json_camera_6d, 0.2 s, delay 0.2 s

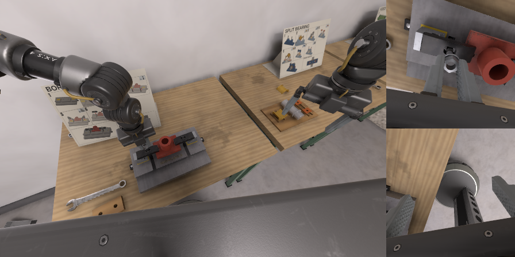R 337 -28 415, 0 56 83, 84 46 -31, 110. L -191 65 552, -1 56 83, 89 -38 26, 18. Base. Camera 642, 0 -56 -83
{"right": {"position": [0.337, -0.028, 0.415], "rotation": [0.550, -0.695, 0.464, 0.835, 0.457, -0.306], "gripper": 0.110}, "left": {"position": [-0.191, 0.065, 0.552], "rotation": [-0.458, -0.740, 0.492, 0.889, -0.376, 0.262], "gripper": 0.018}, "base": [0.000, 0.000, 0.000]}

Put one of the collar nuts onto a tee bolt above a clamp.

{"right": {"position": [0.336, -0.028, 0.414], "rotation": [0.549, -0.695, 0.463, 0.836, 0.457, -0.305], "gripper": 0.110}, "left": {"position": [-0.191, 0.066, 0.553], "rotation": [-0.454, -0.741, 0.495, 0.891, -0.378, 0.253], "gripper": 0.000}, "base": [0.000, 0.000, 0.000]}
